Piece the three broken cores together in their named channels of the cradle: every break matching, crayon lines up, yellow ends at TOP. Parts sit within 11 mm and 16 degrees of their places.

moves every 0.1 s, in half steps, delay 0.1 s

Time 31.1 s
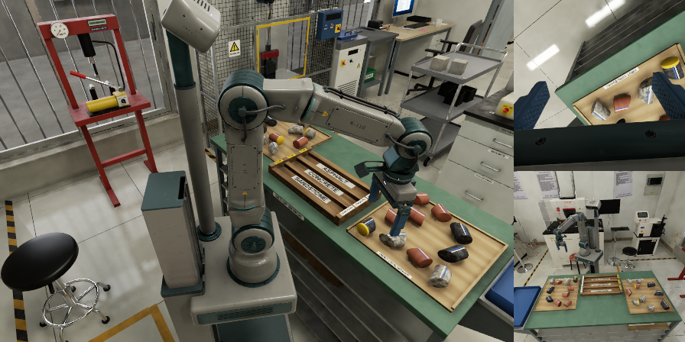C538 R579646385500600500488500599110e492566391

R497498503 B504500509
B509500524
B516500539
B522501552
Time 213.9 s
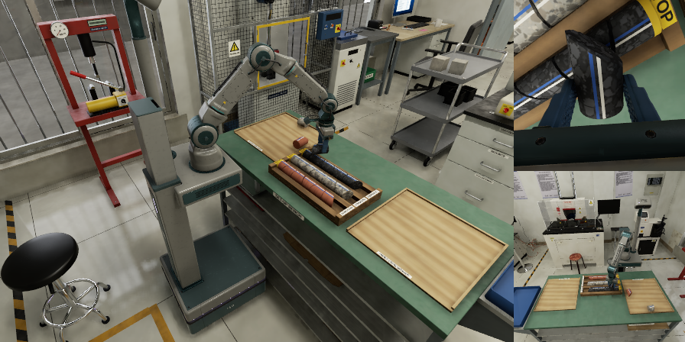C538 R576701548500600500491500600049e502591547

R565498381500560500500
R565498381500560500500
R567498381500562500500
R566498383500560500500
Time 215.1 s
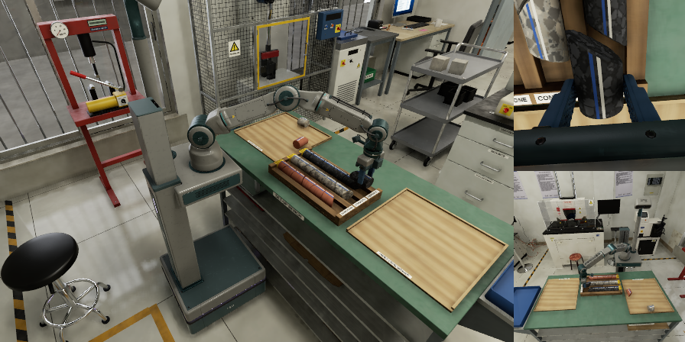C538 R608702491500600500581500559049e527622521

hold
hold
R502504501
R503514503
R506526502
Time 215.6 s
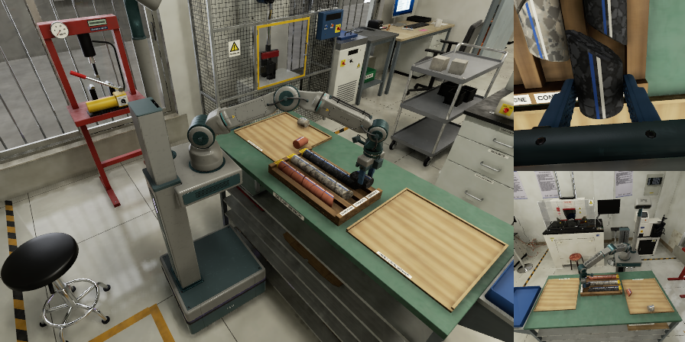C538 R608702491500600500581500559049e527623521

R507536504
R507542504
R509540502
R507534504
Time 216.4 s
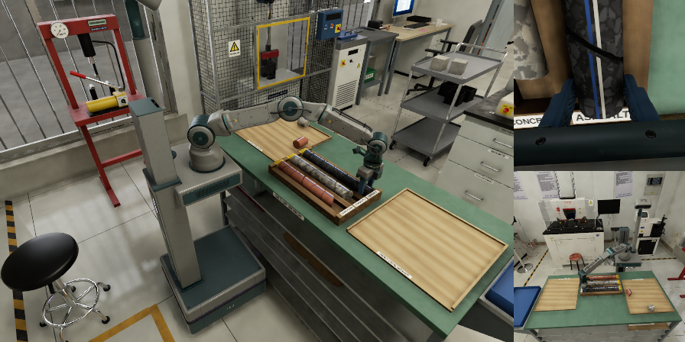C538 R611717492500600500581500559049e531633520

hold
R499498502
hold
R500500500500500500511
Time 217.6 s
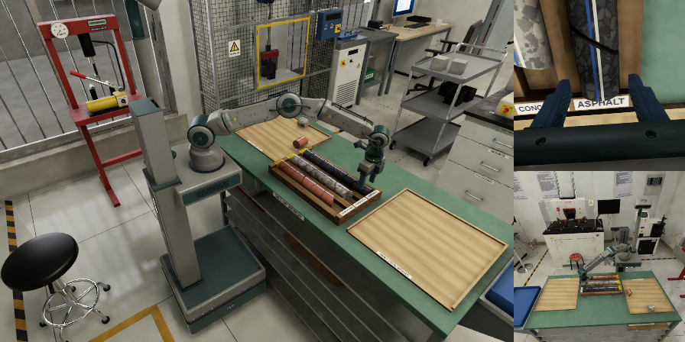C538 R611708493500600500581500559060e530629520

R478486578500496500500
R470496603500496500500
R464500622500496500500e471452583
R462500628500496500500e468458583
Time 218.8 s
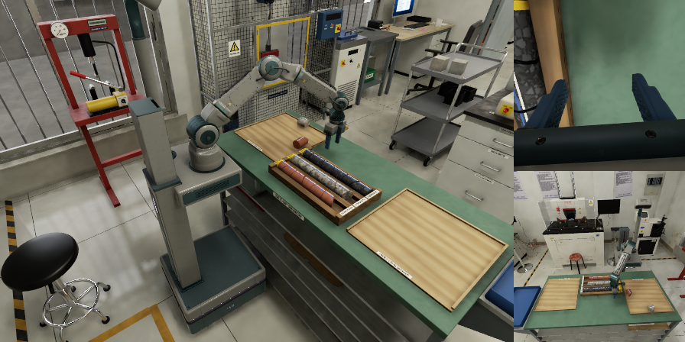C538 R589706569500600500575500566068e510607563

R463500629500496500500
R462500631502494501500
R462502631
R463502629500496500500
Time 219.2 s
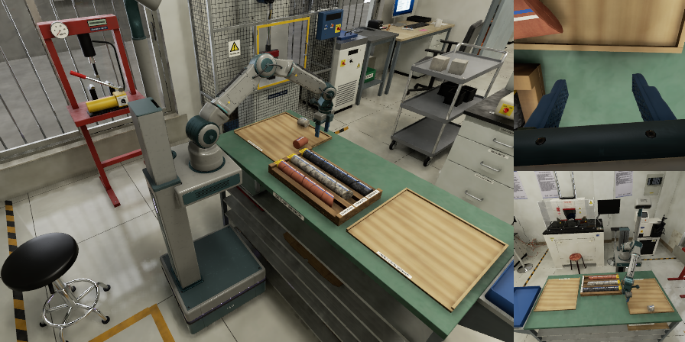C538 R581706597500600501573500568068e504608575

R463500629500496500500
R462502628500496500500
R463502626500496500500
R465502620500496500500
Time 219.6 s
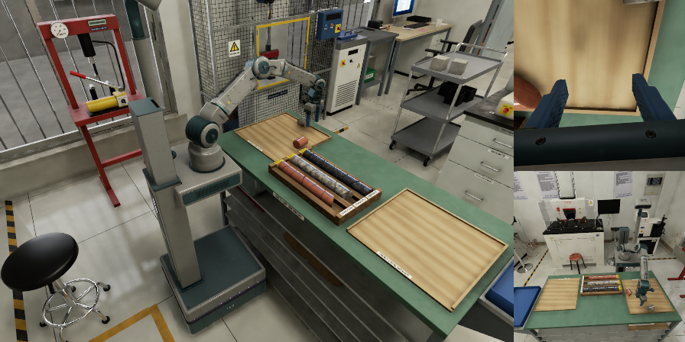C538 R572706625500600500571500570068e499615587

R471502604
R477500583503498500500
R484500555503498500500
R490500533
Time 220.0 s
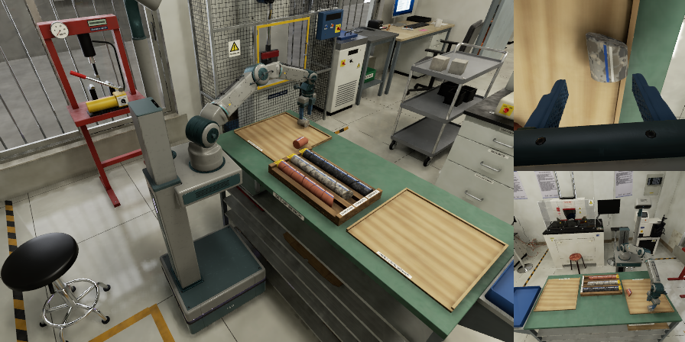C538 R566707647500600500570500572068e497626595

R495500515
hold
hold
R501500498
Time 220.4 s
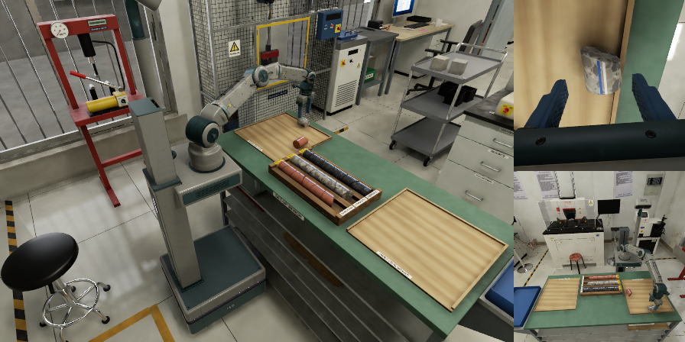C538 R565707649500600501569500572068e497628596

hold
hold
R506500500
R510500498498500499500
R511504496
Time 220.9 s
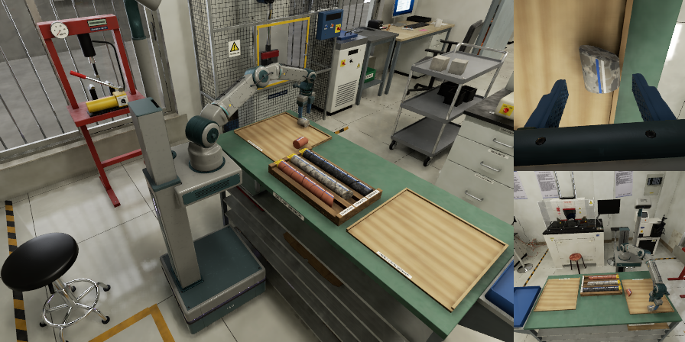C538 R566707649500600501569500572068e497629596

R508510497
R504520498
R501528498
R500534500
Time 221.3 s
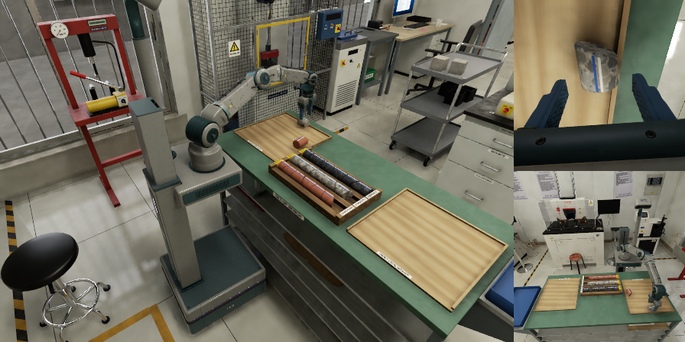C538 R567710649500600500569500572068e499631596

R500536500
R500530500
R500522500
R500516500
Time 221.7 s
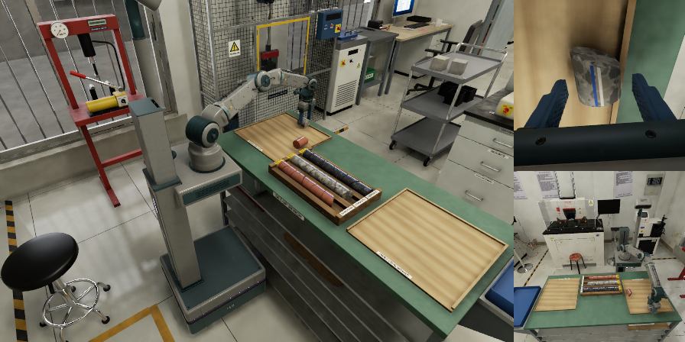C538 R568717649500600500569500572068e499635597

R500510500
R500504500
hold
hold
hold
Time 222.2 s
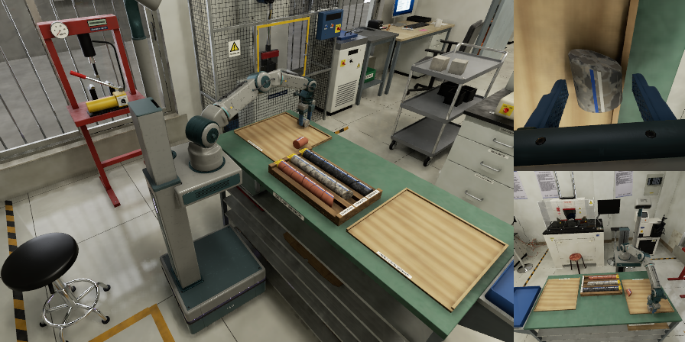C538 R567719649500600500569500572068e500636597

R500500500500500500470
hold
hold
hold
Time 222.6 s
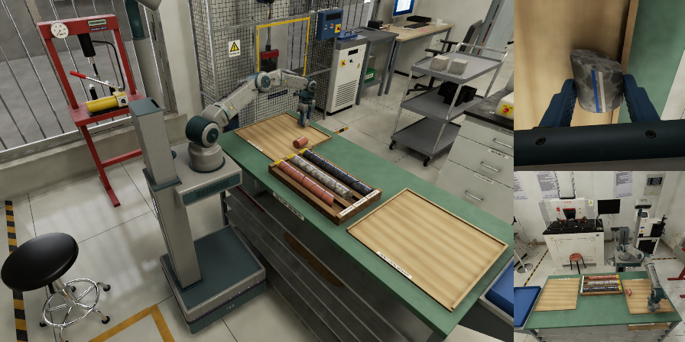C538 R567719649500600500569500572049e500636597

R500492500
R500478500
R502456489
R503434469e487448491
R507426440
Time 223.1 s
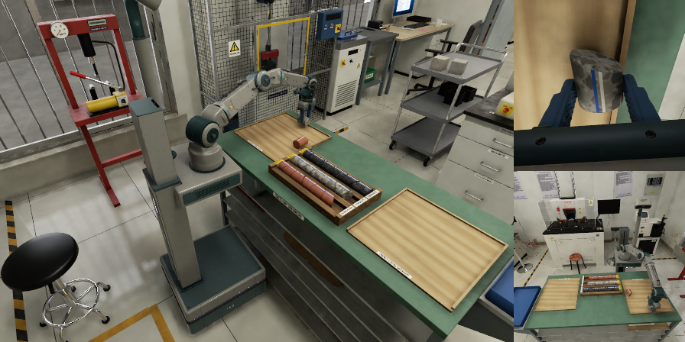C538 R568714648500600500569500572049e499633596

R512438413499502502500
R517460388499504502500
R517482375500504500500
R517492370500504500500
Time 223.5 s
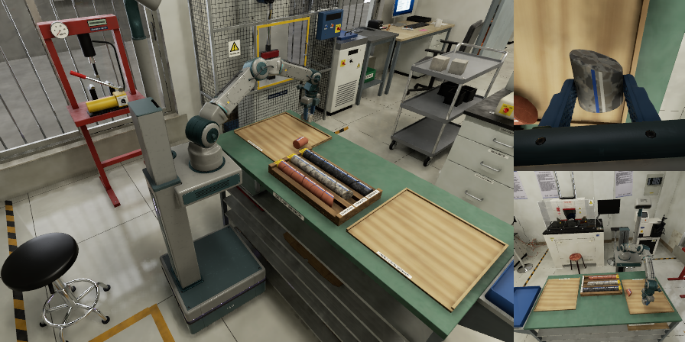C538 R570702630500600500570500571049e496616590

R517496370
R518498368499504502500
R518498368
R518498368500504500500
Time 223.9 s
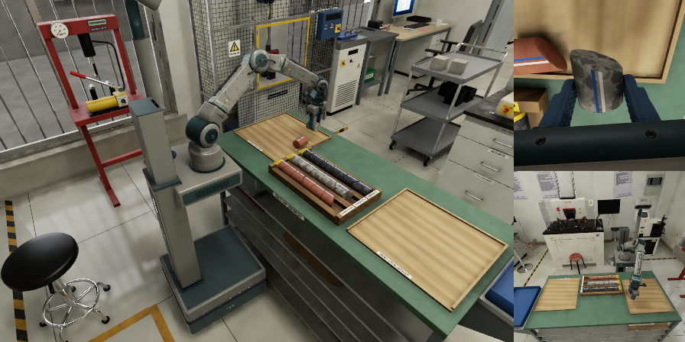C538 R574701602500600500572500569049e497604578

R518498368500504500500
R518498368500504500500
R518498368500504500500
R518498368499504502500
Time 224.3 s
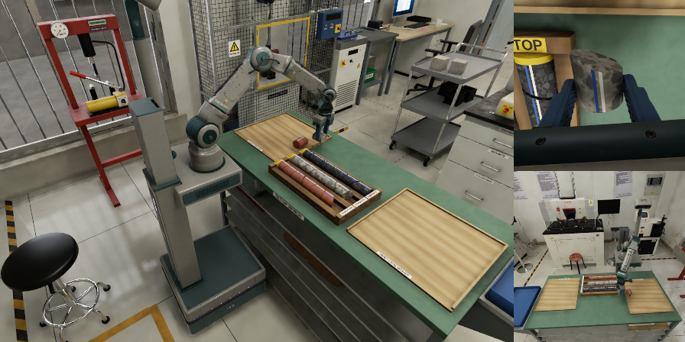C538 R578701573500600500574500567049e501599566

R520498369499504502500
R520498369498504499500
R518498368498504499500
R518496368500504500500
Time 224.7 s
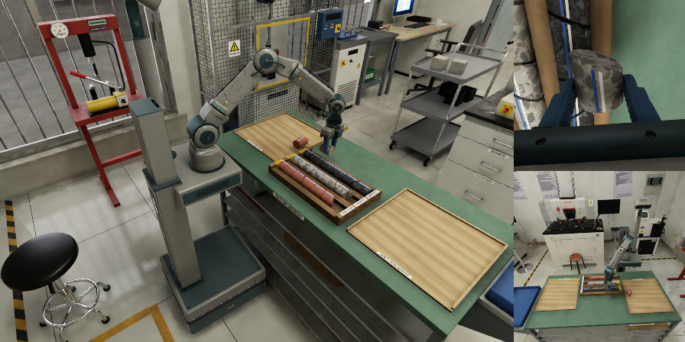C538 R582701544500600500576500565049e506597553

R520498369500504500500
R518498368500504500500
R518498368500504500500
R518498371498504499500
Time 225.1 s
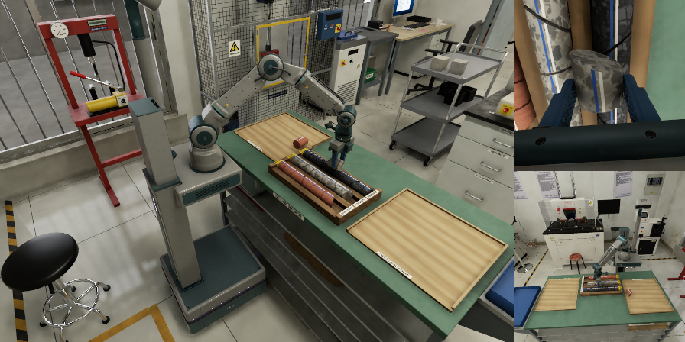C538 R586701515500600500578500563049e512600539

R519498374498504499500
R517496385500504500500e525534440
R514498404e522532450
R509500431
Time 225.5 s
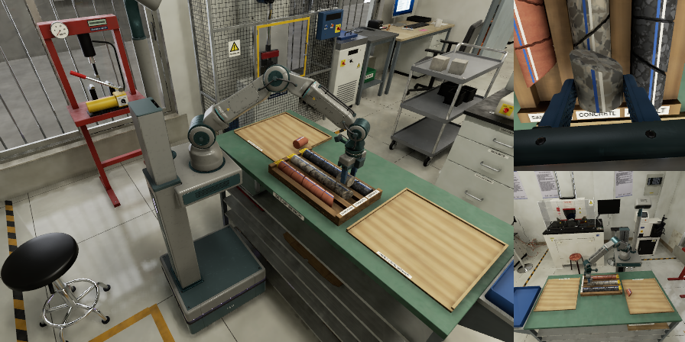C538 R590700488500600500580500560049e518606525

R504498456498502499500
R502498476
hold
hold
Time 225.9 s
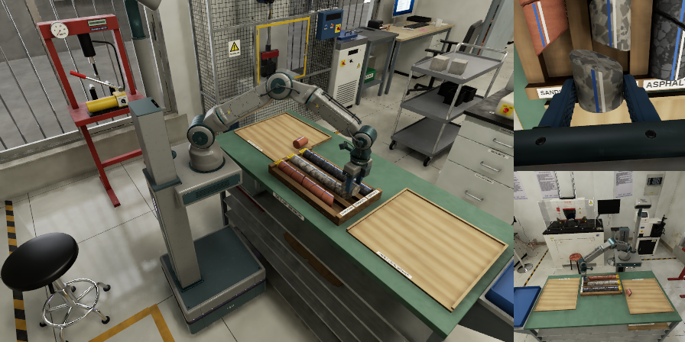C538 R592701477500600499580500559049e520610519

hold
hold
R500506500
R500516500503500500500
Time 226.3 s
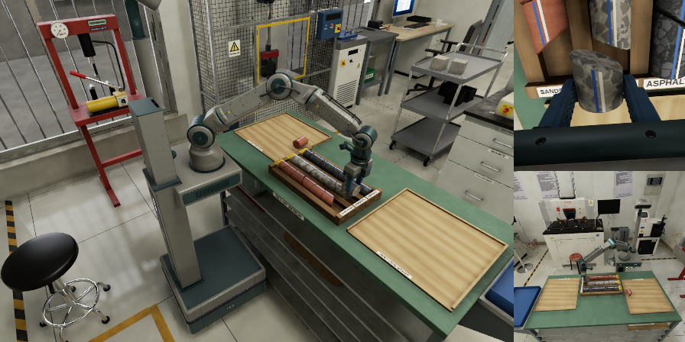C538 R592701476500600499580500559049e520610519

R504530501
R510538503
R513542509
R513544509
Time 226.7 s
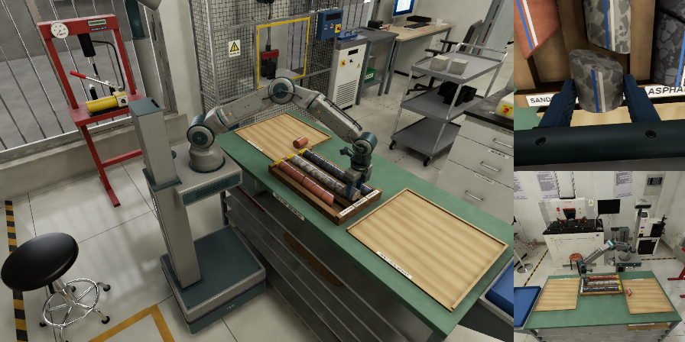C538 R593708477500600501580500559049e522613518

R513538506
R509530505
R505520504
R503512503
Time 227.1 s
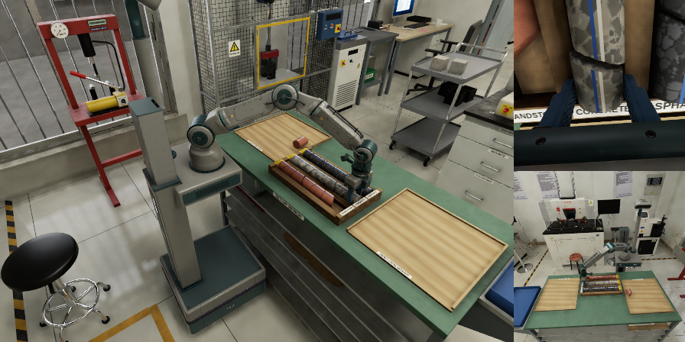C538 R596716478500600501580500559049e525619517

hold
hold
R500502500500500500511
hold
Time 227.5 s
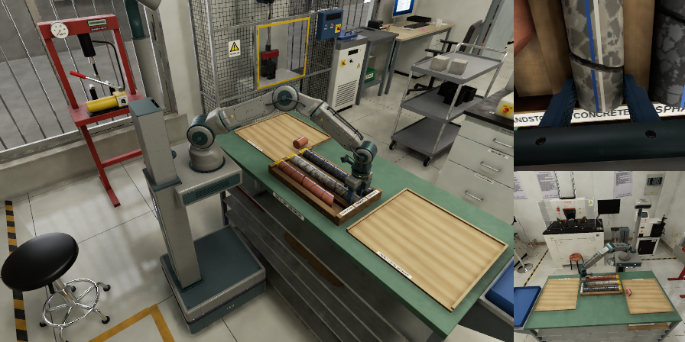C538 R596717478500600500580500559049e526620517

hold
hold
R500496500
R500488500
R500474500
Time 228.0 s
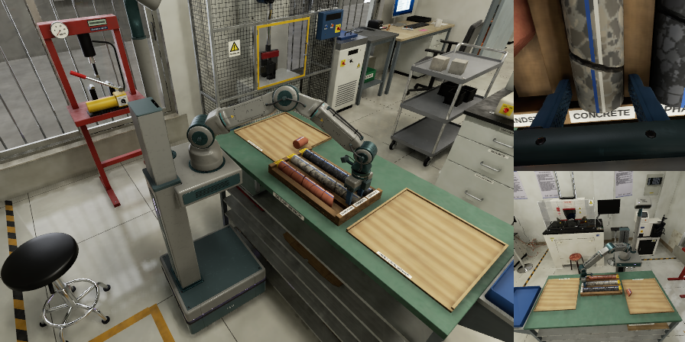C538 R596717478500600500580500559060e526620517

R498458506500498500500
R494448513500494500500
R486458535500484500500
R475474560500474500508
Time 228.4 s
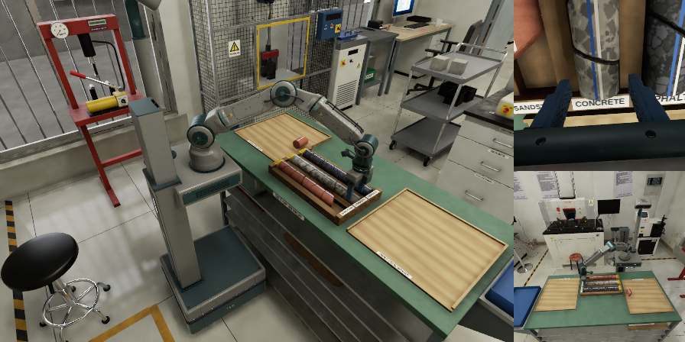C538 R596709480500600501579500561060e524616519

R464488588500462500500
R455496609500452500500
R451500619500446500500
R450502623499444502500
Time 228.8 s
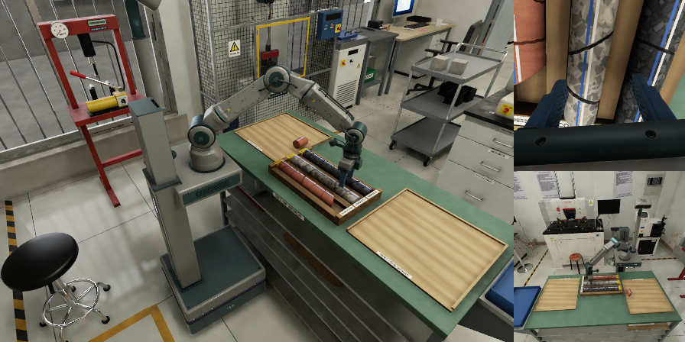C538 R588706497500600501560499580068e517604528

R450502623499446502500
R450502620500446500500
R450502620500446500500
R450502620500446500500
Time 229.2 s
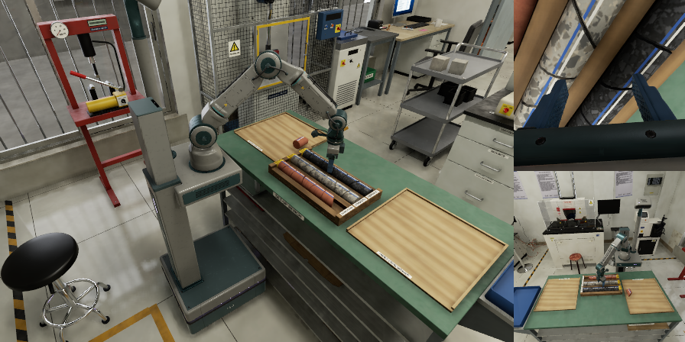C538 R577706524500600500522500598068e507594539

R451502622500446500500
R451502622502446501500
R451502622500446503500
R450502620499446502500e471492546
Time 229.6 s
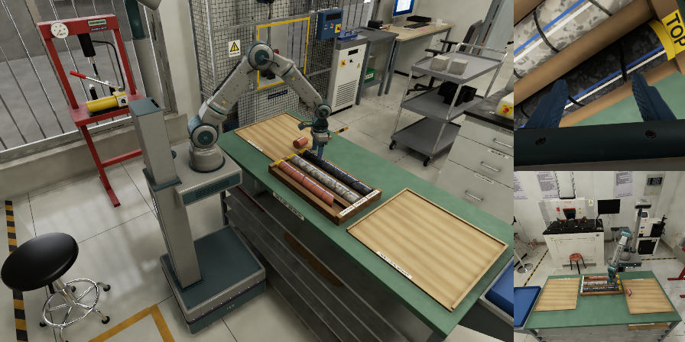C538 R567707551500600500481500598068e500589547

R451502619500448500500e471496546
R453502613500450500500
R459502597500456500500
R468502578500466500500
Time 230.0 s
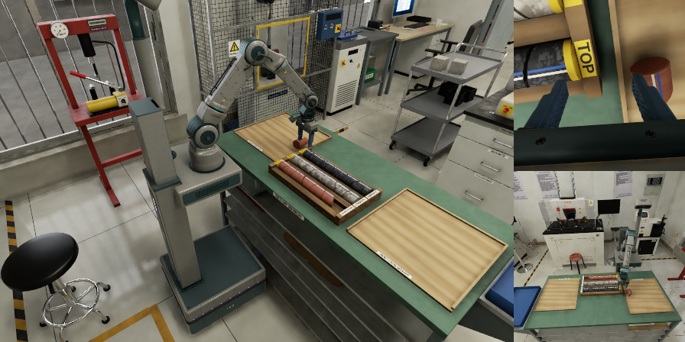C538 R556707577500600499444500583068e494588557

R480502551500476500500
R488502532502486501500
R495500515
hold
